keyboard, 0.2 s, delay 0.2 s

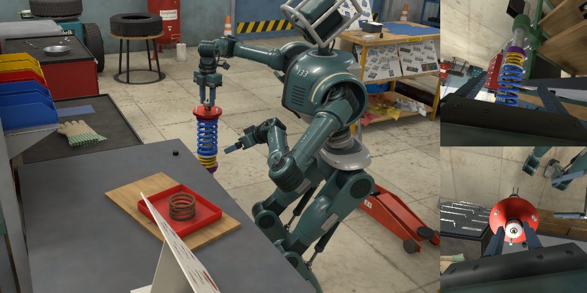R -39 619 1683, -1 100 1, 74 1 -68, 39. L 78 759 1584, -61 59 53, -65 1 -76, 105. Base. Camera 1602, 1 43 90, 100 -2 0

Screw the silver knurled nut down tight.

R> x18
